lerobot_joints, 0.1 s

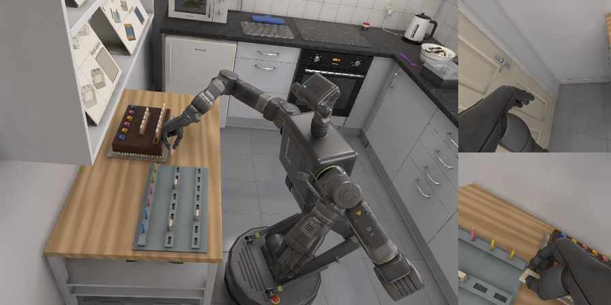R joints 105 55 -84 112 -116 78 -102, 545 -213 120, 9 19 -98, 96 -27 3, 3, tips 15 38 124, 23 56 125, 7 55 126, -10 41 57, -22 41 52. L joints 131 87 -72 120 85 -112 51, 343 432 258, 0 -1 -100, -91 -42 0, 96, tips 15 12 123, 21 -106 124, 4 -106 125, -13 -107 122, -28 -104 102. Torso joints 208. Base. Camera 726 831 999, -30 -71 -64, -95 28 12
{"right_j1.pos": 105.3, "right_j2.pos": 55.1, "right_j3.pos": -84.5, "right_j4.pos": 112.1, "right_j5.pos": -115.5, "right_j6.pos": 78.0, "right_j7.pos": -101.6, "right_grip.pos": 3, "right_thumb_x.pos": 15.1, "right_thumb_y.pos": 37.5, "right_thumb_z.pos": 124.3, "right_index_x.pos": 23.2, "right_index_y.pos": 56.1, "right_index_z.pos": 125.2, "right_middle_x.pos": 6.8, "right_middle_y.pos": 55.0, "right_middle_z.pos": 125.6, "right_ring_x.pos": -9.9, "right_ring_y.pos": 41.1, "right_ring_z.pos": 56.9, "right_little_x.pos": -21.7, "right_little_y.pos": 40.8, "right_little_z.pos": 51.9, "left_j1.pos": 130.5, "left_j2.pos": 86.8, "left_j3.pos": -72.4, "left_j4.pos": 119.5, "left_j5.pos": 85.5, "left_j6.pos": -111.9, "left_j7.pos": 50.5, "left_grip.pos": 100, "left_thumb_x.pos": 15.1, "left_thumb_y.pos": 12.0, "left_thumb_z.pos": 123.1, "left_index_x.pos": 21.1, "left_index_y.pos": -105.7, "left_index_z.pos": 124.2, "left_middle_x.pos": 4.0, "left_middle_y.pos": -106.2, "left_middle_z.pos": 125.3, "left_ring_x.pos": -12.5, "left_ring_y.pos": -106.9, "left_ring_z.pos": 121.5, "left_little_x.pos": -28.1, "left_little_y.pos": -104.4, "left_little_z.pos": 102.2, "t1.pos": 207.7, "forward.pos": 0.0, "left.pos": 0.0, "turn_left.pos": 0.0}

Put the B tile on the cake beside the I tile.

{"right_j1.pos": 105.8, "right_j2.pos": 58.2, "right_j3.pos": -83.1, "right_j4.pos": 104.8, "right_j5.pos": -112.8, "right_j6.pos": 74.9, "right_j7.pos": -111.4, "right_grip.pos": 0, "right_thumb_x.pos": 16.7, "right_thumb_y.pos": 52.8, "right_thumb_z.pos": 118.7, "right_index_x.pos": 21.9, "right_index_y.pos": 49.2, "right_index_z.pos": 122.5, "right_middle_x.pos": 5.9, "right_middle_y.pos": 46.4, "right_middle_z.pos": 121.7, "right_ring_x.pos": -9.9, "right_ring_y.pos": 41.7, "right_ring_z.pos": 56.4, "right_little_x.pos": -21.4, "right_little_y.pos": 40.8, "right_little_z.pos": 51.9, "left_j1.pos": 130.5, "left_j2.pos": 86.7, "left_j3.pos": -72.4, "left_j4.pos": 119.6, "left_j5.pos": 85.5, "left_j6.pos": -111.9, "left_j7.pos": 50.5, "left_grip.pos": 100, "left_thumb_x.pos": 15.1, "left_thumb_y.pos": 12.0, "left_thumb_z.pos": 123.1, "left_index_x.pos": 21.1, "left_index_y.pos": -105.7, "left_index_z.pos": 124.2, "left_middle_x.pos": 4.0, "left_middle_y.pos": -106.2, "left_middle_z.pos": 125.3, "left_ring_x.pos": -12.5, "left_ring_y.pos": -106.9, "left_ring_z.pos": 121.5, "left_little_x.pos": -28.1, "left_little_y.pos": -104.4, "left_little_z.pos": 102.2, "t1.pos": 207.7, "forward.pos": -0.1, "left.pos": -0.1, "turn_left.pos": 0.0}
